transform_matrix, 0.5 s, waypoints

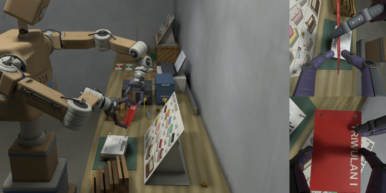R 469 35 194, 70 47 -54, 35 44 83, 101, tips 0 -61 146, 0 56 147. L 478 99 215, -22 -60 -77, -93 -10 35, 14, tips 0 16 146, 0 -15 146. Base. Camera 510 -1379 859, 2 93 -37, 100 -1 2
right matrix: -0.622 0.349 0.701 0.469 0.769 0.438 0.465 0.035 -0.144 0.829 -0.541 0.194; gripper: 0.101; thumb: 0.000 -0.061 0.146; index: 0.000 0.056 0.147
left matrix: 0.283 -0.932 -0.224 0.478 -0.796 -0.098 -0.597 0.099 0.535 0.348 -0.770 0.215; gripper: 0.014; thumb: 0.000 0.016 0.146; index: 0.000 -0.015 0.146
base: 0.000 0.000 0.000

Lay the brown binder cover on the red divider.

right matrix: -0.492 0.678 0.547 0.455 0.861 0.287 0.420 0.024 0.128 0.677 -0.725 0.165; gripper: 0.086; thumb: 0.000 -0.058 0.147; index: 0.000 0.051 0.147
left matrix: 0.133 -0.990 0.037 0.475 -0.906 -0.137 -0.400 0.269 0.402 0.019 -0.916 0.239
